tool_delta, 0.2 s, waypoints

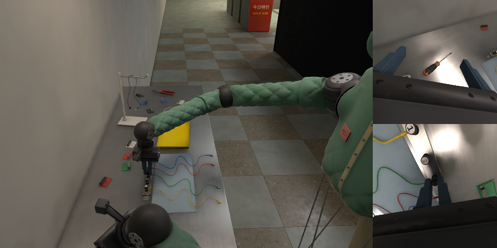R -173 829 1036, 0 100 0, -99 0 10, 13. L -207 603 494, -64 66 41, 53 0 85, 110. Base. Camera 1721, 0 49 87, 100 0 0

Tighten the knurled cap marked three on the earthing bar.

R500500500500500553487 L500500500 B500500500
